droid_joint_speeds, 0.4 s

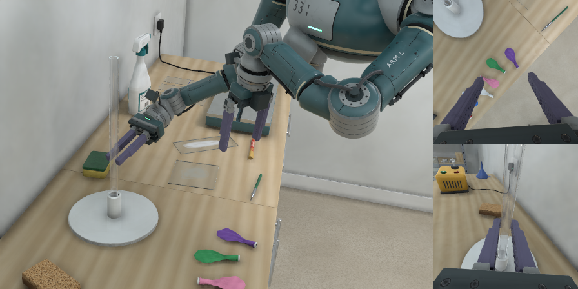R joints 4 8 26 55 95 -48 69, 420 -256 174, 88 36 -32, 38 -92 0, 19. L joints 54 10 -75 108 -120 99 1, 241 -29 294, -3 -13 -99, -100 -3 3, 80. Torso joints 884. Camera 869 696 801, -54 -69 -48, -82 57 10

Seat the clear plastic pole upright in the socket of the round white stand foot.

[0.10, 0.00, 0.05, -0.26, 0.07, -0.05, -0.22, 0.98, 0.00, 0.00, 0.00, 0.00, 0.00, 0.00, 0.00, 0.00, 0.000]
